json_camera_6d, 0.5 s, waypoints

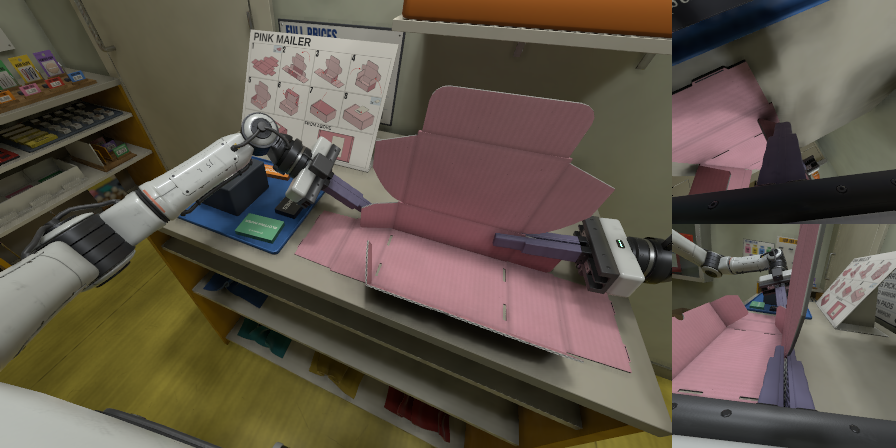R 296 25 485, -90 -15 40, 40 -65 65, 3. L 70 -28 564, 80 50 32, 38 -85 36, 0. Base. Head 16 45. Camera 1217, 0 -71 -71
{"right": {"position": [0.296, 0.025, 0.485], "rotation": [-0.155, -0.747, -0.646, 0.396, -0.646, 0.652], "gripper": 0.003}, "left": {"position": [0.070, -0.028, 0.564], "rotation": [-0.458, 0.169, 0.873, 0.381, -0.850, 0.364], "gripper": 0.000}, "base": [0.000, 0.000, 0.000], "head": [0.281, 0.787]}

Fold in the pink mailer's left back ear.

{"right": {"position": [0.297, 0.025, 0.486], "rotation": [-0.153, -0.747, -0.647, 0.406, -0.645, 0.648], "gripper": 0.000}, "left": {"position": [0.119, 0.011, 0.525], "rotation": [-0.411, 0.201, 0.889, 0.379, -0.850, 0.367], "gripper": 0.000}, "base": [0.000, 0.000, 0.000], "head": [0.278, 0.786]}
